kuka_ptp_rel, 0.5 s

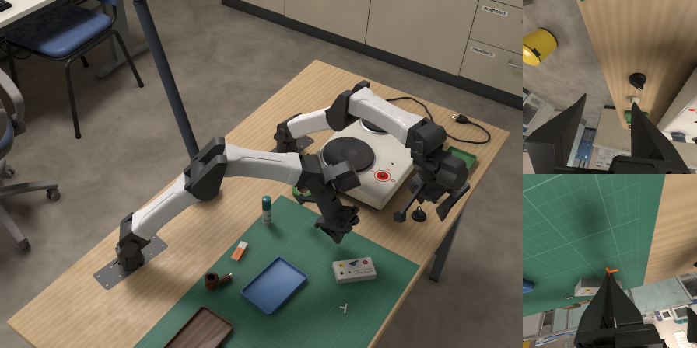R joints 52 48 59 48 110 45, 419 110 30, 52 10 -85, -6 99 8, 3. L joints 3 49 40 80 117 77, 563 313 98, 19 45 -87, -97 24 -9, 75. Camera 966 -694 1212, -51 50 -70, 71 71 -2

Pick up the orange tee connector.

R: PTP_REL {A1 2.49, A2 -10.22, A3 11.91, A4 -13.96, A5 10.46, A6 -23.30}
R: GRIP(0.0)
L: PTP_REL {A1 0.70, A2 0.12, A3 0.63, A4 -0.50, A5 0.31, A6 0.00}
